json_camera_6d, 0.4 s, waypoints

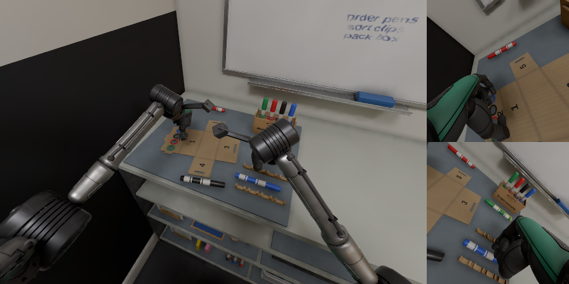R 125 69 515, -1 72 69, 40 -63 67, 0, tips 21 45 80, 17 48 124, 6 44 74, -10 40 66, -22 39 60. L -93 -38 666, -1 71 70, -7 70 -71, 30, tips 17 -16 108, 16 -79 111, 6 -44 74, -10 -40 66, -21 -39 60. Base. Head -2 36. Camera 491, 1 -72 -69
{"right": {"position": [0.125, 0.069, 0.515], "rotation": [-0.917, -0.280, 0.285, 0.400, -0.631, 0.665], "gripper": 0.000, "thumb": [0.021, 0.045, 0.080], "index": [0.017, 0.048, 0.124], "middle": [0.006, 0.044, 0.074], "ring": [-0.010, 0.040, 0.066], "little": [-0.022, 0.039, 0.060]}, "left": {"position": [-0.093, -0.038, 0.666], "rotation": [0.997, 0.056, -0.048, -0.073, 0.699, -0.712], "gripper": 0.030, "thumb": [0.017, -0.016, 0.108], "index": [0.016, -0.079, 0.111], "middle": [0.006, -0.044, 0.074], "ring": [-0.010, -0.040, 0.066], "little": [-0.021, -0.039, 0.060]}, "base": [0.000, 0.000, 0.000], "head": [-0.035, 0.632]}

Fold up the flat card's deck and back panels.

{"right": {"position": [0.125, 0.069, 0.515], "rotation": [-0.917, -0.280, 0.285, 0.400, -0.631, 0.665], "gripper": 0.000, "thumb": [0.021, 0.044, 0.080], "index": [0.017, 0.048, 0.124], "middle": [0.006, 0.044, 0.074], "ring": [-0.010, 0.040, 0.066], "little": [-0.022, 0.039, 0.060]}, "left": {"position": [-0.147, -0.039, 0.681], "rotation": [0.977, 0.153, -0.148, -0.213, 0.676, -0.706], "gripper": 0.019, "thumb": [0.017, -0.023, 0.106], "index": [0.017, -0.069, 0.107], "middle": [0.006, -0.043, 0.074], "ring": [-0.010, -0.040, 0.067], "little": [-0.021, -0.039, 0.060]}, "base": [0.000, 0.000, 0.000], "head": [-0.035, 0.632]}
